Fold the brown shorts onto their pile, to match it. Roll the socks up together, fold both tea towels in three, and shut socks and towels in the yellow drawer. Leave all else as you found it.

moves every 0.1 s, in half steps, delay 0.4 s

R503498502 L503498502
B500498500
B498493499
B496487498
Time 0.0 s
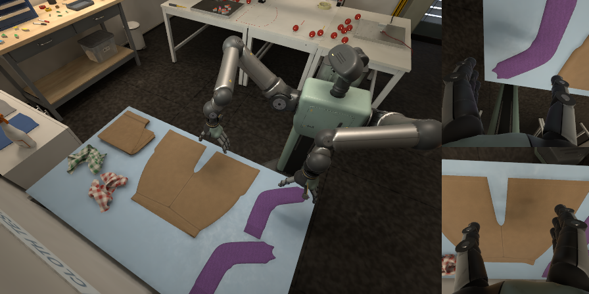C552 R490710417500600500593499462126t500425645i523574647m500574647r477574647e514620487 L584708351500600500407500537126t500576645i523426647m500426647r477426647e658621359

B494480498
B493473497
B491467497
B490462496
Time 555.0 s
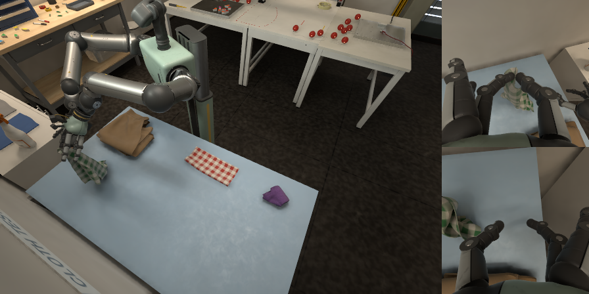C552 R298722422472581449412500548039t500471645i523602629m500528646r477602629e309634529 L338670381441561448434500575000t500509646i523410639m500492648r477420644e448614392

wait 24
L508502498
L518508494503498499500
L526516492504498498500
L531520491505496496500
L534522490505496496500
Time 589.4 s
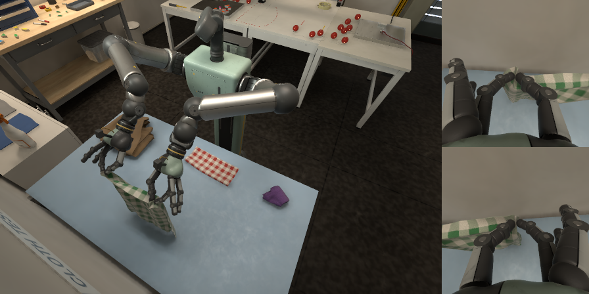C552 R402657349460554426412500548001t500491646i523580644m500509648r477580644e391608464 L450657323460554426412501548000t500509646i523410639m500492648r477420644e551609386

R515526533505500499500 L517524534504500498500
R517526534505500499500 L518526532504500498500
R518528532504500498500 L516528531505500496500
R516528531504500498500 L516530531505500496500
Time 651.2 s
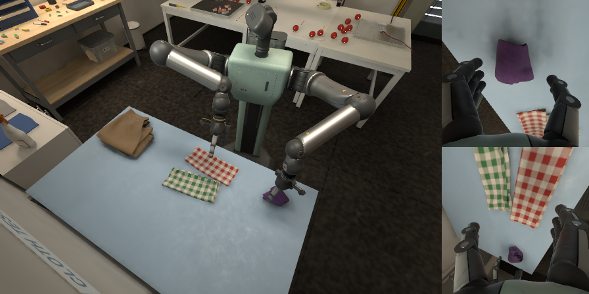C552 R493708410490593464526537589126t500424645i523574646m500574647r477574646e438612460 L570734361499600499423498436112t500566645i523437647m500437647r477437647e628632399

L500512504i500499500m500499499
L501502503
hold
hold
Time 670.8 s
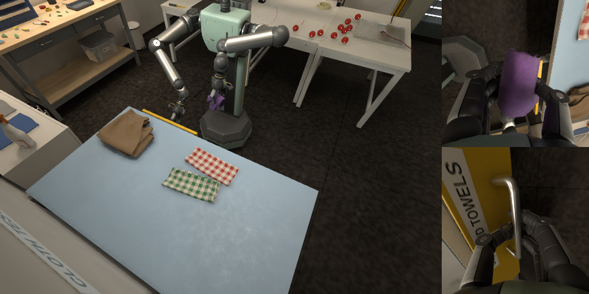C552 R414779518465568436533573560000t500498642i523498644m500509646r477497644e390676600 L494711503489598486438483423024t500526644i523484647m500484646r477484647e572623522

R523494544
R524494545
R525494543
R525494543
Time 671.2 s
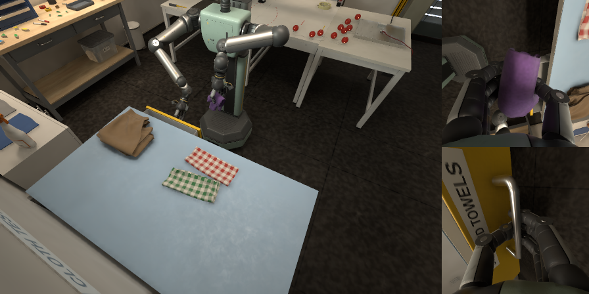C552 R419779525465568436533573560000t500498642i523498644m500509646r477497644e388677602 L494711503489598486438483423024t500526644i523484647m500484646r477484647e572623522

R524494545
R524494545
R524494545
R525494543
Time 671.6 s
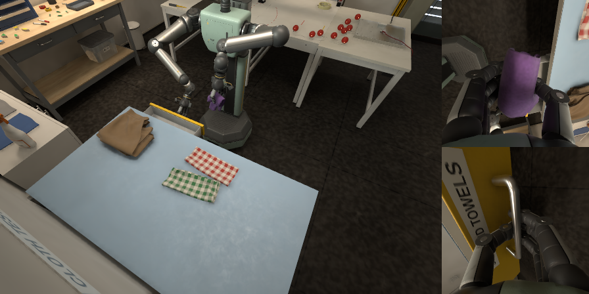C552 R423779534465568436533573560000t500498642i523498644m500509647r477497644e387680604 L494711503489598486438483423024t500526644i523484647m500484646r477484647e572623522

R524494545
R522494541
R519494535
R516494528
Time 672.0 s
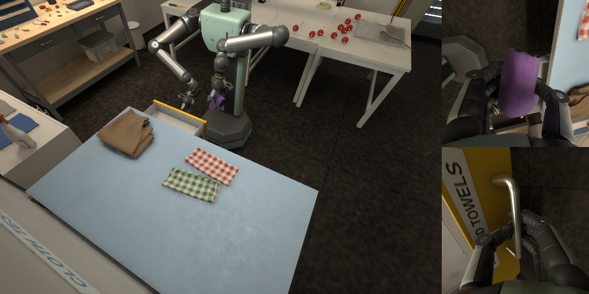C552 R428779543465568436533573560000t500498642i523498644m500509647r477497644e386683606 L494711503489598486438483423024t500526644i523484647m500484646r477484647e572623522

R512494523
R509494517
R505494510
hold
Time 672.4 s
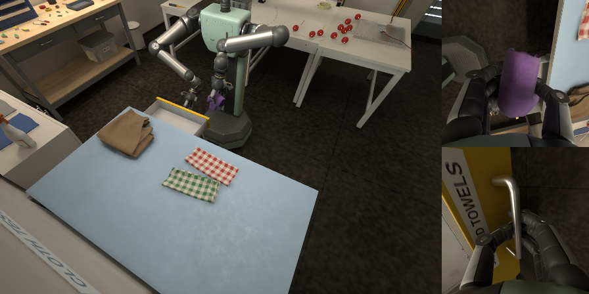C552 R432779550465568436533573560000t500498642i523498644m500510647r477497644e386686608 L494711503489598486438483423024t500526644i523484647m500484646r477484647e572623522

hold
R502494504
R505494508
R507494511
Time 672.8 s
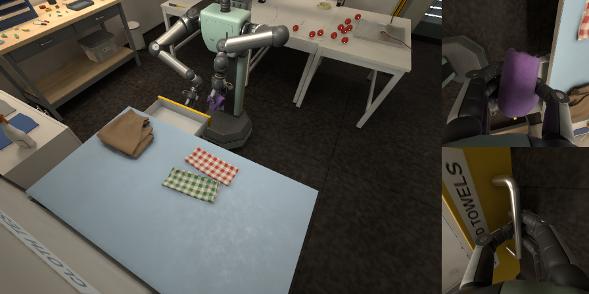C552 R434779553465568436533573559000t500498642i523498644m500510647r477497644e386686609 L494711503489598486438483423024t500526644i523484647m500484646r477484647e572623522

R508494514
R508494514
R508494514
R508494514
R508494514
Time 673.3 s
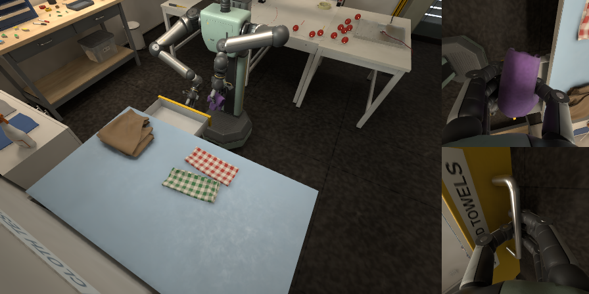C552 R434779554465568436533573560000t500498642i523498644m500510647r477497644e386687609 L494711503489598486438483423024t500526644i523484647m500484646r477484647e572623522

R508494514
R508494514
R508494514
R508494514
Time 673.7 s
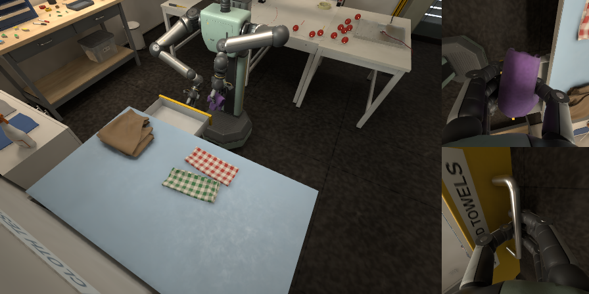C552 R436779557465568436533573559000t500498642i523498644m500510647r477497644e386688610 L494711503489598486438483423024t500526644i523484647m500484646r477484647e572623522

R508494514
R508494514
R508494514
R508494514
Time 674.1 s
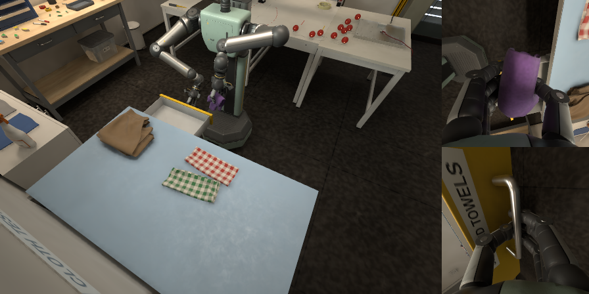C552 R437779559465568436533573559000t500498642i523498644m500510647r477497644e386689610 L494711503489598486438483423024t500526644i523484647m500484646r477484647e572623522

R508494514
R508494514
R508494514
R508494514
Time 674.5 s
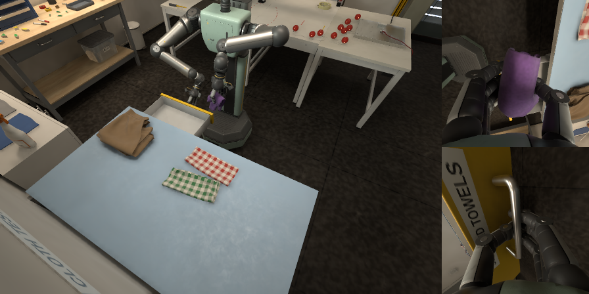C552 R438779561465568436533573559000t500498642i523498644m500510647r477497644e387690611 L494711503489598486438483423024t500526644i523484647m500484646r477484647e572623522

R508494514
R508494514
R508494514
R510494515
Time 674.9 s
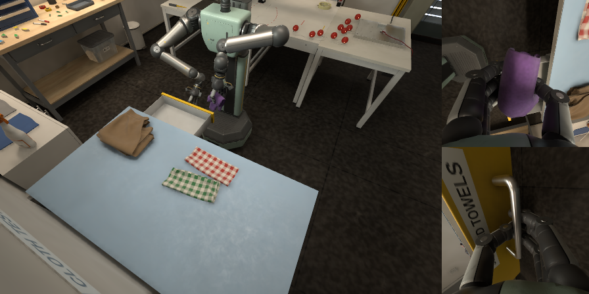C552 R439779563465568436533573559000t500498642i523498644m500510647r477498644e387692611 L494711503489598486438483423024t500526644i523484647m500484646r477484647e572623522

R510494515
R508494514
R508494514r500492496
R510494515
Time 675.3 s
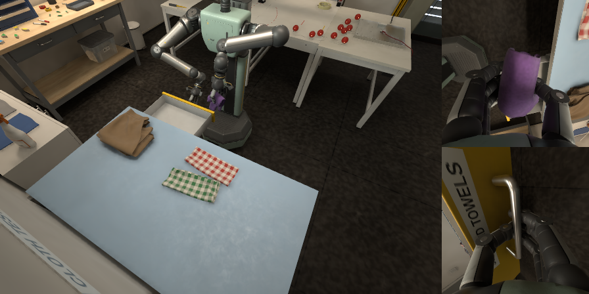C552 R441779565465568436533573559000t500498642i523498644m500510647r477498644e387693612 L494711503489598486438483423024t500526644i523484647m500484646r477484647e572623522

R509494517
R508494514i500493496
R508494514
R508494514
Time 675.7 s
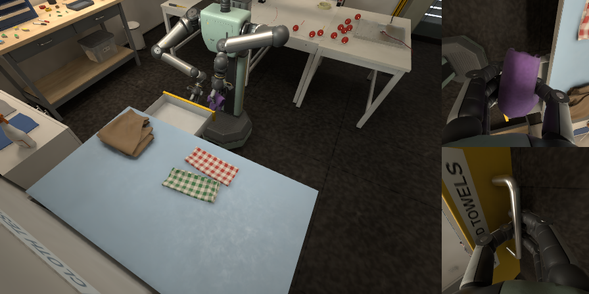C552 R442779567465568436533573559000t500498642i523498644m500510647r477498644e387694612 L494711503489598486438483423024t500526644i523484647m500484646r477484647e572623522

R508494514
R508494514
R510494515
R510494515
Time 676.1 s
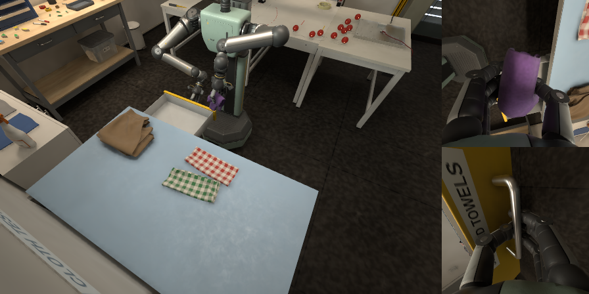C552 R443779570465568436533573559000t500498642i523498644m500510647r477498644e388695612 L494711503489598486438483423024t500526644i523484647m500484646r477484647e572623522

R508494514
R508494514
R508494514
R510494515
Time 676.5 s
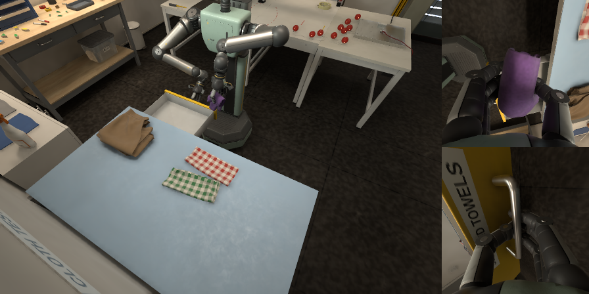C552 R444779572465568436533573559000t500498642i523498644m500510647r477498644e388696613 L494711503489598486438483423024t500526644i523484647m500484646r477484647e572623522

R510494515
R508494514
R508494514
R508494514
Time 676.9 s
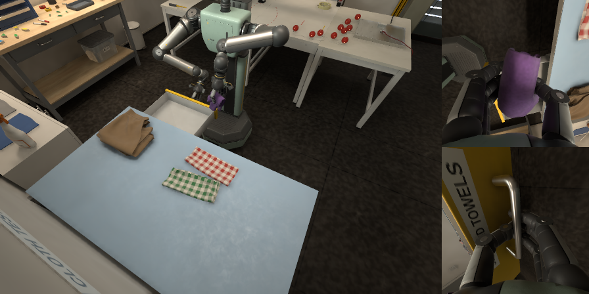C552 R445779574465568436533573559000t500498642i523498644m500510647r477498644e389697613 L494711503489598486438483423024t500526644i523484647m500484646r477484647e572623522

R509494517
R509494517
R508494514
R508494514
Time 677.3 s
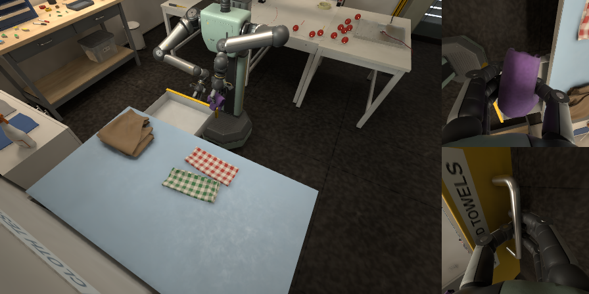C552 R446779576465568436533573559000t500498642i523498644m500510647r477498644e389698613 L494711503489598486438483423024t500526644i523484647m500484646r477484647e572623522

R508494514
R509494517
R509494517
R510494515
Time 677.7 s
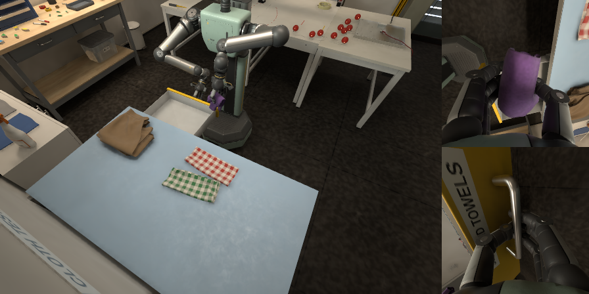C552 R447779578465568436533573559000t500498642i523498644m500510647r477498644e390700614 L494711503489598486438483423024t500526644i523484647m500484646r477484647e572623522

R508494514
R508494514
R508494514
R508494514
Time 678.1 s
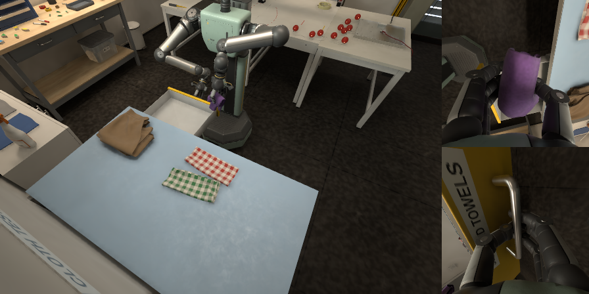C552 R449779580465568436533573559000t500498642i523498644m500510647r477498644e391701614 L494711503489598486438483423024t500526644i523484647m500484646r477484647e572623522

R508494514
hold
hold
hold
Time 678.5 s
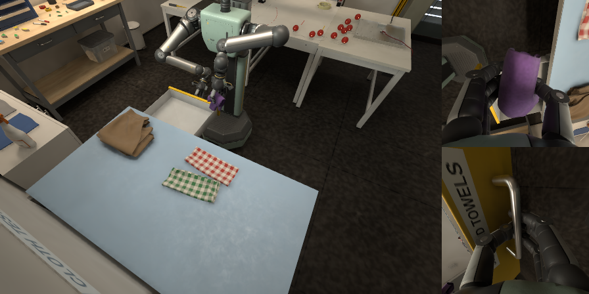C552 R450779583465568436533573559000t500498642i523498644m500510647r477498644e391702614 L494711503489598486438483423024t500526644i523484647m500484646r477484647e572623522

R501498503
hold
hold
Ri500494497
R501498503
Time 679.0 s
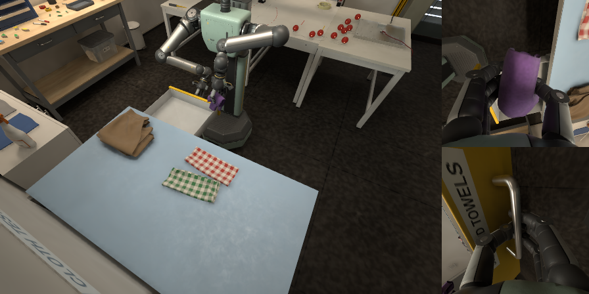C552 R450779583465568436533573559000t500498642i523497644m500510647r477497644e392702614 L494711503489598486438483423024t500526644i523484647m500484646r477484647e572623522

hold
R501498503
Rt500517488m500485494
Rt500516489i500496498m500486494
Rt500507495i500498499m500494498r500498499
R501496503t500497499i500501500m500502500r500501500
Rm500503500
Rt500497500i500501500r500501500
Rt500497500m500502500
Ri500501500r500501500
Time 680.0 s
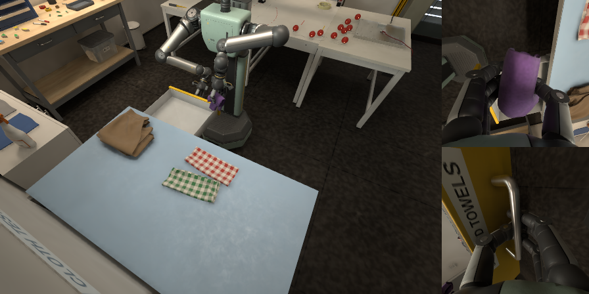C552 R450780583465568436533573560000t500497642i523497643m500512647r477496643e392702614 L494711503489598486438483423024t500526644i523484647m500484646r477484647e572623522

Rt500494501i500507500m500505500r500507500
Rt500490502i500514501m500507500r500517501
Rt500486503i500522502m500509500r500522502
Rt500488502i500516503r500516503
Rm500503500
Rm500499500
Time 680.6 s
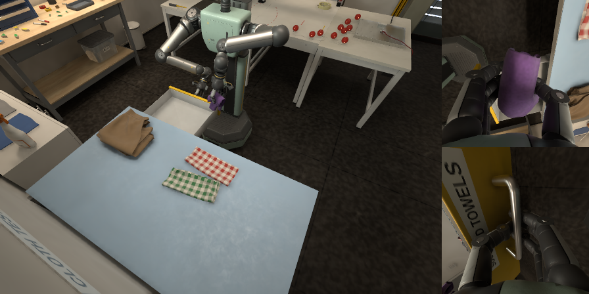C552 R450779583465568436533573560005t500492642i523501643m500516647r477501643e391702614 L494711503489598486438483423024t500526644i523484647m500484646r477484647e572623522

Rt500497501m500497499
Rt500497501
R502494504t500496502m500498500
R507486511
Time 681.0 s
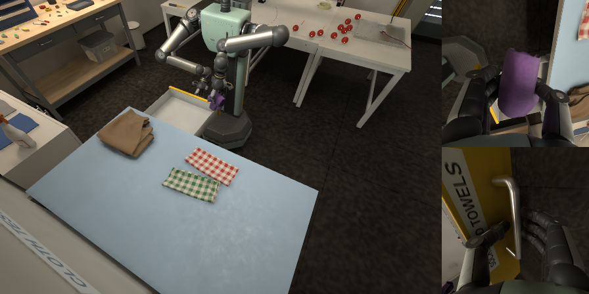C552 R450779583465568436533573560023t500481644i523519646m500522647r477519646e391702614 L494711503489598486438483423024t500526644i523484647m500484646r477484647e572623522

R509484517t500496502
R509486517t500499500
R509486517t500501500
R511480521
R512476523
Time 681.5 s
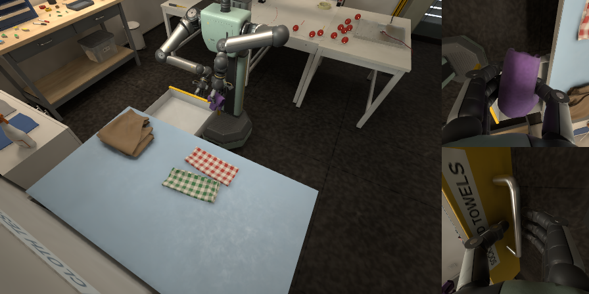C552 R451778585465568436533573560023t500478645i523519646m500520647r477519646e391703616 L494711503489598486438483423024t500526644i523484647m500484646r477484647e572623522

R512476523
R509482517
R504492509
hold
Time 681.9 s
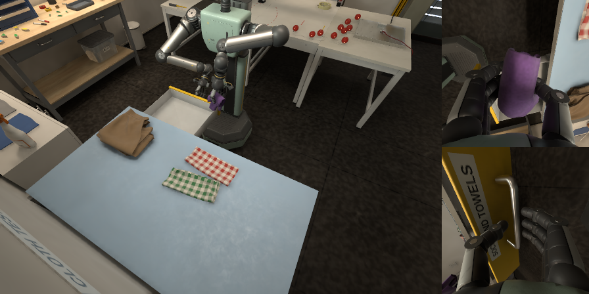C552 R453774588465568436533573560023t500478645i523519646m500519647r477519646e391705618 L494711503489598486438483423024t500526644i523484647m500484646r477484647e572623522

hold
hold
R502494501 L501492503
R502480501e499480497 L501480503e498484499
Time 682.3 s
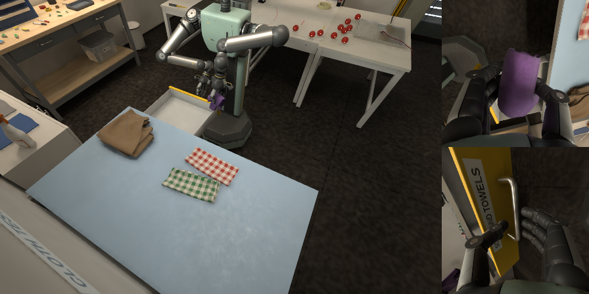C552 R455771591465568436533573560023t500479645i523519646m500519647r477519646e391706619 L494711503489598486438483423024t500526644i523484647m500484646r477484647e572623522

R501466503e499460497 L501464503e498466499
R499454502e497452501 L501452503e498454499
R501446503e494454506 L501446503e497454501
R501448503e495456504 L501448503e497456501
R501456503e497456501 L501454503e497458501
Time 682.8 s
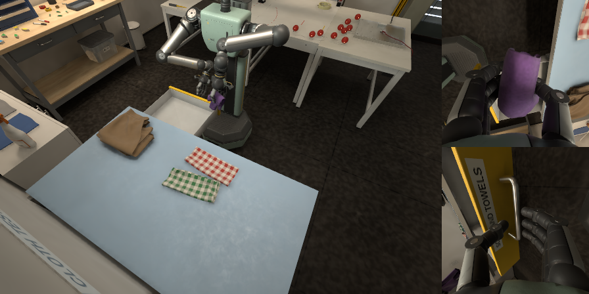C552 R455768591465568436533573560023t500479645i523519646m500519647r477519646e391703619 L494708503489598486438483423024t500526644i523484647m500484646r477484647e572619522

R499460502e498456499 L501460503e497460498
R500458500e497456501 L499458502e497460498
R502462501e498456499 L499460502e497460498
R501474503e503460495 L501472503e497468498
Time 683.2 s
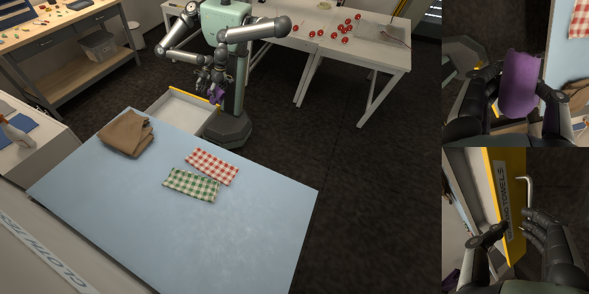C552 R455756591465568436533573560023t500479645i523519646m500519647r477519646e391693620 L494696503489598486438483423024t500526644i523484647m500484646r477484647e572609523

hold
hold
hold
hold
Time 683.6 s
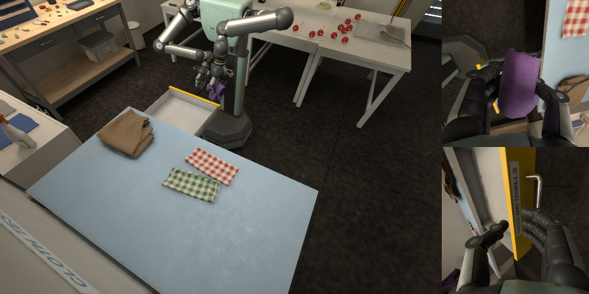C552 R455749591465568436533573560023t500479645i523519646m500519647r477519646e391684619 L494688503489598486438483423024t500526644i523484647m500484646r477484647e572601522

hold
hold
hold
hold
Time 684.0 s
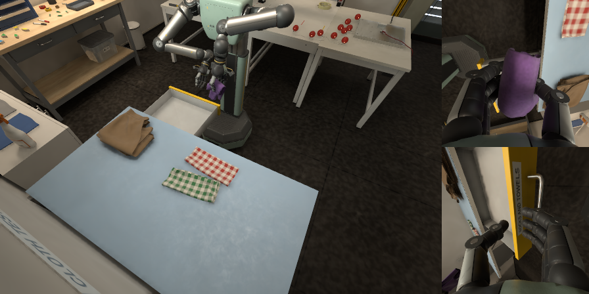C552 R455749591465568436533573560023t500479645i523519646m500519647r477519646e391684619 L494688503489598486438483423024t500526644i523484647m500484646r477484647e572600522

hold
Re498510520
R502498501e496526542
Re498532550
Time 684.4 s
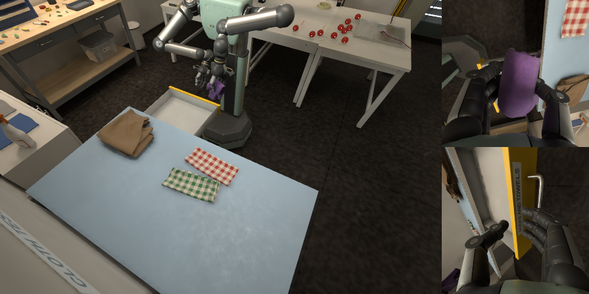C552 R455749591465568436533573560023t500479645i523519646m500519647r477519646e391684619 L494688503489598486438483423024t500526644i523484647m500484646r477484647e572600522

R501498503e502532550
Re504530551
Re510530550
Re511530548
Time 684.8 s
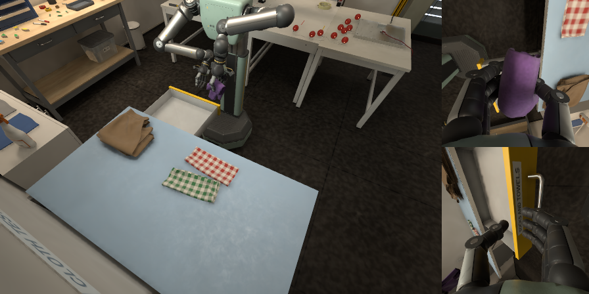C552 R455749591465568436533573560023t500479645i523519646m500519647r477519646e391689626 L494688503489598486438483423024t500526644i523484647m500484646r477484647e572600522

R496498491t500496500i500504500m500504500r500504500e505516531
R487496476500498500500t500493500i500508500m500507500r500507500e493496508
R476496458t500492500i500508500m500508500r500508500
R467496443500500500500
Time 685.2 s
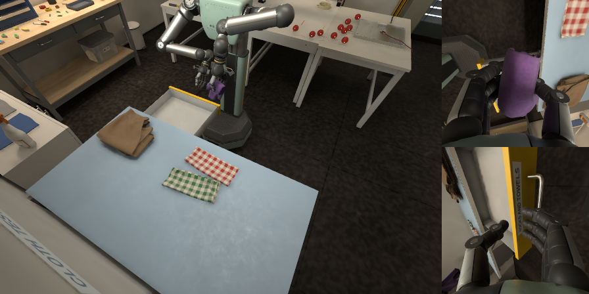C552 R455749591465569436534573560023t500479645i523519646m500519647r477519646e393695637 L494688503489598486438483423024t500526644i523484647m500484646r477484647e572600522

R464494436
R464492436503500499500
R464494436
R464494436504500498500
